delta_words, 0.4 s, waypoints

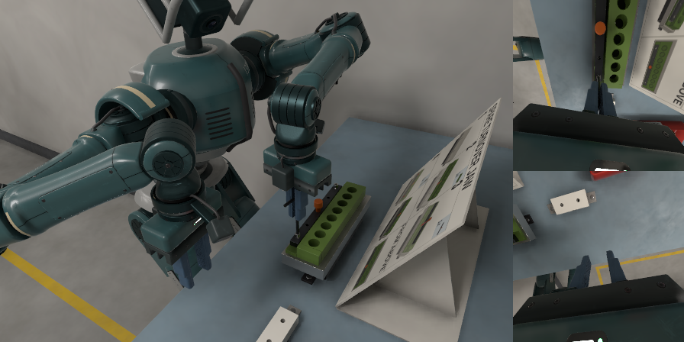R -119 432 395, 0 100 0, -55 0 -84, 30. L 45 445 537, 1 100 2, 71 1 -70, 5. Base. Camera 586, -4 55 83, 100 6 0

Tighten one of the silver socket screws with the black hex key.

R right 0 L left 1 down 2 near 1 cw 53 tipleft 1 close 5 B500500500
